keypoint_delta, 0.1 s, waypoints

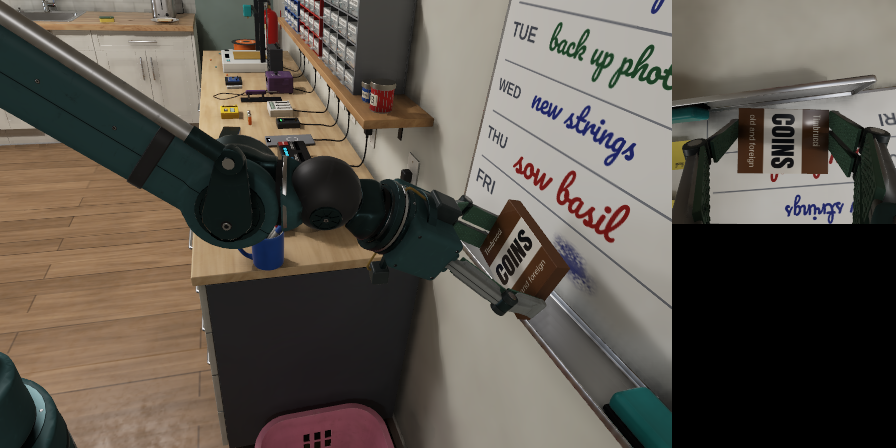R 264 375 496, 88 45 19, -15 -12 98, 139. Camera 676, 3 54 84, 100 -5 0

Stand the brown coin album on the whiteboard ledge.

R551528438524453523498485500
